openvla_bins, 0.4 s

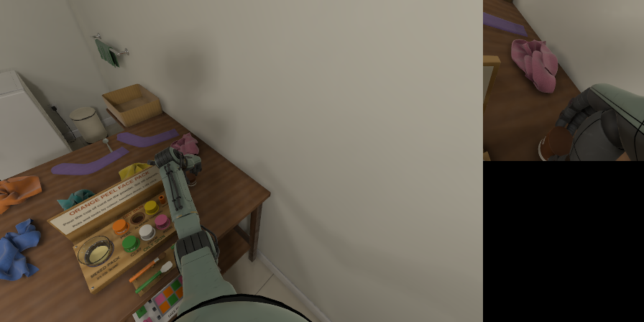R -238 73 990, 0 72 69, 31 -66 68, 40, tips 19 26 149, 32 85 150, 8 85 150, -13 49 72. Base. Head 0 44. Camera 814, 0 -72 -70

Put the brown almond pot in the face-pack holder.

128 124 124 128 128 128 54 128 128 128 128 128 128 128 128 128 128 129 125 128 128 128 128 128
